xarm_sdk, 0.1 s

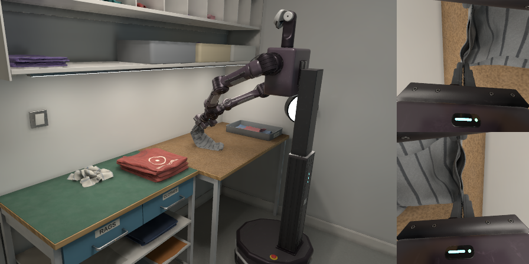R 674 -57 924, 64 -1 -77, 77 0 64, 3. L 677 56 925, 65 0 -76, -76 0 -65, 3. Base. Camera -583 1744 1517, 56 -78 -28, -80 -59 3
right.set_servo_cartesian([673.9, -57.4, 923.8, 140.1, 0.2, 89.7])
right.set_gripper_position(22)
left.set_servo_cartesian([676.6, 55.7, 925.4, -139.8, 0.0, -90.2])
left.set_gripper_position(23)
base.move(0.0, 0.0, 0.0)

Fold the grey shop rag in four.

right.set_servo_cartesian([683.8, -57.1, 911.1, 141.5, 0.1, 89.7])
right.set_gripper_position(24)
left.set_servo_cartesian([686.6, 56.3, 911.7, -141.2, 0.0, -90.2])
left.set_gripper_position(6)
base.move(0.1, -0.2, 0.0)
